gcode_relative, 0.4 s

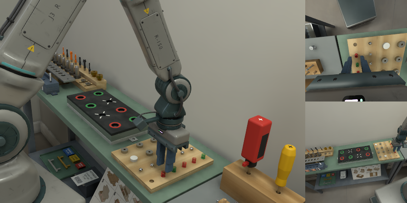R 424 -138 56, -1 0 -100, 24 97 0, 26. Base. Camera -146 -526 552, 72 56 -42, 63 -77 6

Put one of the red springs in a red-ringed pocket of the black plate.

G91 G1 X0.2 Y-0.3 Z-8.9
